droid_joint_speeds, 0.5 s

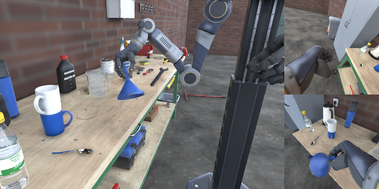R joints 87 20 -8 112 35 -100 17, 284 -535 212, 44 31 -84, 40 -91 -13, 8, tips 15 34 124, 21 56 126, 3 58 126, -13 51 121, -28 53 109. L joints 19 67 -75 107 36 -68 106, 477 -114 320, 3 -73 -68, -99 -9 6, 30, tips 15 -24 124, 21 -69 125, 4 -70 125, -12 -71 122, -28 -73 109. Torso joints 749. Camera 989 -226 422, -88 -30 -36, -32 95 1

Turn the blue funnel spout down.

[-0.14, -0.17, 0.07, 0.00, 0.62, 0.11, 0.09, 1.00, 0.000, 0.000, 0.000, 0.000, 0.000, 0.000, 0.000, 0.000, 0.000, 0.000, 0.000, 0.000, 0.000, 0.000, 0.000, 0.07, -0.60, -0.09, 0.01, -0.63, 0.56, 0.36, 0.67, 0.000, 0.004, 0.001, 0.000, -0.006, -0.001, 0.000, 0.000, 0.000, 0.000, 0.000, 0.000, 0.000, 0.000, 0.000, 0.001]
